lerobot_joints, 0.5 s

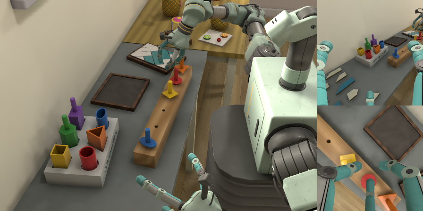R joints 112 98 -92 130 -118 98 -89, 362 -431 182, 43 12 -90, 8 -99 -10, 37, tips 0 -26 146, 23 13 146, -23 13 147. L joints -32 64 57 143 -75 48 -102, 343 260 302, 63 -77 -14, -69 -63 35, 142, tips 0 82 147, 71 -41 147, -71 -41 147. Torso joints 401. Base. Camera 332 760 943, 4 -77 -64, -100 -4 -2
{"right_j1.pos": 111.9, "right_j2.pos": 97.6, "right_j3.pos": -92.4, "right_j4.pos": 130.0, "right_j5.pos": -117.6, "right_j6.pos": 97.7, "right_j7.pos": -89.4, "right_grip.pos": 26, "right_thumb_x.pos": 0.0, "right_thumb_y.pos": -26.1, "right_thumb_z.pos": 146.1, "right_index_x.pos": 23.3, "right_index_y.pos": 13.1, "right_index_z.pos": 146.4, "right_middle_x.pos": -23.0, "right_middle_y.pos": 13.2, "right_middle_z.pos": 146.8, "left_j1.pos": -32.3, "left_j2.pos": 64.3, "left_j3.pos": 57.1, "left_j4.pos": 143.2, "left_j5.pos": -75.4, "left_j6.pos": 47.7, "left_j7.pos": -101.6, "left_grip.pos": 100, "left_thumb_x.pos": 0.0, "left_thumb_y.pos": 82.0, "left_thumb_z.pos": 146.6, "left_index_x.pos": 71.1, "left_index_y.pos": -41.1, "left_index_z.pos": 146.5, "left_middle_x.pos": -71.1, "left_middle_y.pos": -41.0, "left_middle_z.pos": 146.5, "t1.pos": 401.1, "forward.pos": 0.0, "left.pos": 0.0, "turn_left.pos": 0.0}

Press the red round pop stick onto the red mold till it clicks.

{"right_j1.pos": 112.5, "right_j2.pos": 111.1, "right_j3.pos": -91.4, "right_j4.pos": 132.2, "right_j5.pos": -117.8, "right_j6.pos": 100.0, "right_j7.pos": -101.4, "right_grip.pos": 26, "right_thumb_x.pos": 0.0, "right_thumb_y.pos": -26.1, "right_thumb_z.pos": 146.1, "right_index_x.pos": 23.4, "right_index_y.pos": 13.2, "right_index_z.pos": 146.4, "right_middle_x.pos": -22.8, "right_middle_y.pos": 13.4, "right_middle_z.pos": 146.6, "left_j1.pos": -32.3, "left_j2.pos": 64.6, "left_j3.pos": 56.9, "left_j4.pos": 143.1, "left_j5.pos": -75.5, "left_j6.pos": 47.5, "left_j7.pos": -101.4, "left_grip.pos": 100, "left_thumb_x.pos": 0.0, "left_thumb_y.pos": 82.0, "left_thumb_z.pos": 146.6, "left_index_x.pos": 71.1, "left_index_y.pos": -41.1, "left_index_z.pos": 146.5, "left_middle_x.pos": -71.1, "left_middle_y.pos": -41.1, "left_middle_z.pos": 146.5, "t1.pos": 400.5, "forward.pos": -0.2, "left.pos": 0.0, "turn_left.pos": 0.0}
